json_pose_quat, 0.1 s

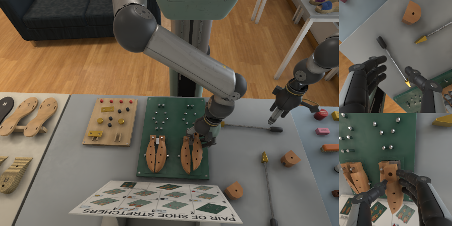R 456 38 76, 0 -19 -98, -1 98 -19, 19, tips 0 -22 144, 23 10 146, 0 14 147, -23 20 146. L 373 330 135, 0 0 -100, 77 -63 0, 40, tips 0 30 145, 23 -28 147, 0 -28 147, -23 -28 147. Base. Camera 814 -42 775, -57 -5 -82, -5 100 -2
{"right": {"position": [0.456, 0.038, 0.076], "rotation": [0.003, 0.003, -0.995, 0.095], "gripper": 0.019, "thumb": [0.000, -0.022, 0.144], "index": [0.023, 0.010, 0.146], "middle": [0.000, 0.014, 0.147], "ring": [-0.023, 0.020, 0.146]}, "left": {"position": [0.373, 0.330, 0.135], "rotation": [0.001, 0.904, 0.428, 0.002], "gripper": 0.040, "thumb": [0.000, 0.030, 0.145], "index": [0.023, -0.028, 0.147], "middle": [0.000, -0.028, 0.147], "ring": [-0.023, -0.028, 0.147]}, "base": [0.000, 0.000, 0.000]}

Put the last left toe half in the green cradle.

{"right": {"position": [0.456, 0.037, 0.074], "rotation": [-0.002, 0.003, -0.996, 0.092], "gripper": 0.004, "thumb": [0.000, 0.004, 0.132], "index": [0.023, -0.007, 0.138], "middle": [0.000, -0.005, 0.139], "ring": [-0.023, 0.006, 0.141]}, "left": {"position": [0.374, 0.328, 0.135], "rotation": [0.000, 0.904, 0.428, 0.002], "thumb": [0.000, 0.030, 0.144], "ring": [-0.023, -0.028, 0.146]}, "base": [0.000, 0.000, 0.001]}
